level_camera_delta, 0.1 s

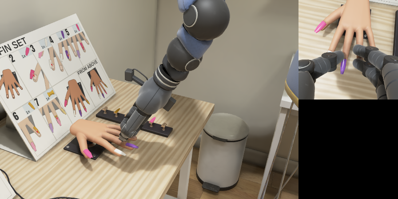R -34 508 738, -46 87 16, 32 -1 95, 16, tips 0 -19 177, 15 18 178, -15 20 180. Base. Camera 599, 2 49 87, 100 -4 0

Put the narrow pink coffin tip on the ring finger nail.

R514499530500468502499t500500500i500500500m500498498 B500500500
